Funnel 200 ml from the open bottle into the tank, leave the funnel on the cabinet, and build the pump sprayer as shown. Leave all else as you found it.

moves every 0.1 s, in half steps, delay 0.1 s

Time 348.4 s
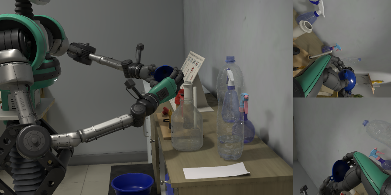C512 R513550587502474597593465489074t516504625i521592625m504594625r487590622l473591608e415583509 L513549602518484403407465488035t515478624i524428626m506429626r490460566l479461559e423539705

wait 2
R501504482496500500500 L495502518
R501506466492500500500e493496484 L493506536
R505504470480498499500e501488472 L490508550
R509496484470498499500 L490508554
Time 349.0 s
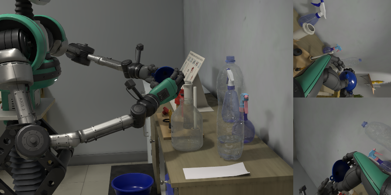C512 R514551583502477597593464490074t516504625i521592625m504594625r487590622l473591608e415582507 L512550606518484403407465488035t515478624i524428626m506429626r490460566l479461559e419540706

R514490492462496497500t499512500i500491501 L492508556
R514492496460496497500 L492510556
R516492497460496497500 L492508558
R514492496460498499500 L492508556
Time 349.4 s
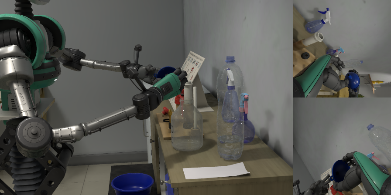C512 R516551582499501600592461501074t515504625i521592625m504594625r487590622l473591608e421574495 L510552617519484403407465488035t515478624i524428626m506429626r490460566l479461559e408546707

R514490498460498499500 L492508552
R512492498460498497500 L493506542
R514492496460496497500 L495502524
R514492496460496497500 L500500508
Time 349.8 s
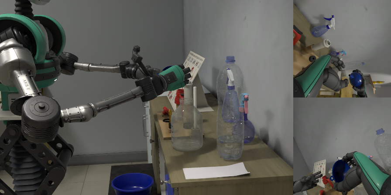C512 R519551582497529596591461514074t515504625i521592625m504594625r487591622l473591608e432557482 L508554628519484403407465488035t515478624i524428626m506429626r490460566l479461559e399550707

R514492496460498499500
R514492498460498499500
R514492500460498497500
R514492500460496497500e532452505
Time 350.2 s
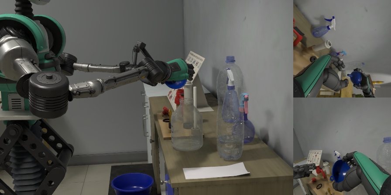C512 R521550581496555584589465527074t515504625i521592625m504594625r487591622l473591608e440541477 L508554629518484403407465488035t515478624i524428626m506429626r490460566l479461559e399550707

R514492500460496497500e532458509
R514492500460498499500
R514496502460498499500
R514494502460496497500
